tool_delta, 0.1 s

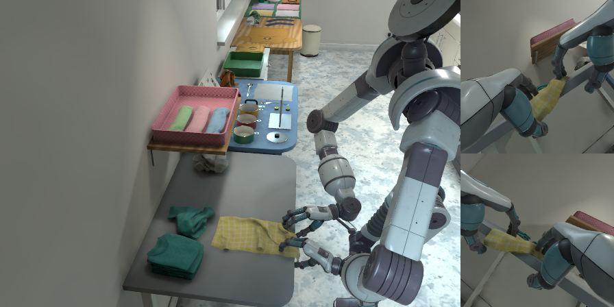R 245 1156 1163, -76 64 -12, -63 -77 -11, 66, tips 21 15 153, 30 101 155, 6 101 154. L 221 1167 1036, -69 64 34, 57 77 -29, 72, tips 21 -12 153, 30 -104 155, 6 -104 154. Base. Camera 1892, -1 56 83, 100 1 0

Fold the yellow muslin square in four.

R500504501500500500491t500505500i500495500m500496500 L501497500500500500491t500495500i500505500m500504500 B500500500
